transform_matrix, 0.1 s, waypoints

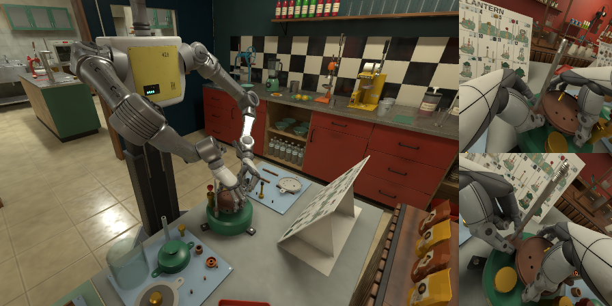R 512 14 101, -5 0 -100, 100 1 -5, 104, tips 10 -3 135, 33 116 130, 4 121 128, -24 116 126. L 522 75 112, 1 -76 -64, -100 -1 0, 9, tips 16 -33 135, 17 -69 136, 7 -47 81, -11 -44 71. Base. Camera 980 -506 700, -59 65 -48, 74 67 0
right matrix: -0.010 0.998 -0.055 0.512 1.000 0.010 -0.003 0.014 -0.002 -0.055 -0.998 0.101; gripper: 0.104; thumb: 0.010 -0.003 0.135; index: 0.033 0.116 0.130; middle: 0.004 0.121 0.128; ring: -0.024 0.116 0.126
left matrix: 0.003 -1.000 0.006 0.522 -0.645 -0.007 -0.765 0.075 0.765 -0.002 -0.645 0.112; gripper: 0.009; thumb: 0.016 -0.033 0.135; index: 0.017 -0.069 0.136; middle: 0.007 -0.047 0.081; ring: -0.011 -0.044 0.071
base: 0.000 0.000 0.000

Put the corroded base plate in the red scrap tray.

right matrix: -0.005 0.999 -0.053 0.513 1.000 0.005 -0.004 0.014 -0.003 -0.053 -0.999 0.101; gripper: 0.091; thumb: 0.012 0.011 0.137; index: 0.032 0.112 0.131; middle: 0.002 0.116 0.129; ring: -0.023 0.112 0.127
left matrix: 0.002 -1.000 0.008 0.521 -0.647 -0.008 -0.763 0.076 0.763 -0.004 -0.647 0.112; gripper: 0.004; thumb: 0.016 -0.037 0.135; index: 0.017 -0.065 0.135; middle: 0.007 -0.047 0.080
